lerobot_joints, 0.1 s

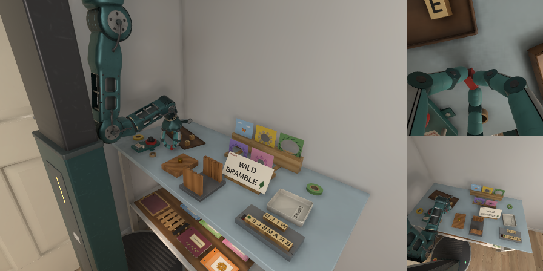R joints 5 -17 122 22 -71 145, 335 14 36, 0 0 -100, -88 -48 0, 14, tips 0 -19 152, 5 3 151, -18 10 152. Torso joints 736. Camera -330 -689 538, 72 55 -42, 62 -79 2
{"j1.pos": 5.5, "j2.pos": -17.4, "j3.pos": 122.2, "j4.pos": 22.1, "j5.pos": -71.4, "j6.pos": 145.0, "grip.pos": 9, "thumb_x.pos": 0.0, "thumb_y.pos": -19.3, "thumb_z.pos": 152.1, "index_x.pos": 5.0, "index_y.pos": 2.9, "index_z.pos": 150.9, "middle_x.pos": -17.9, "middle_y.pos": 10.4, "middle_z.pos": 152.0, "t1.pos": 735.7}

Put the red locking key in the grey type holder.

{"j1.pos": 10.8, "j2.pos": -15.7, "j3.pos": 128.4, "j4.pos": 23.5, "j5.pos": -80.1, "j6.pos": 144.7, "grip.pos": 0, "thumb_x.pos": 0.0, "thumb_y.pos": -15.9, "thumb_z.pos": 150.9, "index_x.pos": 2.0, "index_y.pos": 0.9, "index_z.pos": 149.5, "middle_x.pos": -12.3, "middle_y.pos": 6.9, "middle_z.pos": 149.5, "t1.pos": 735.7}
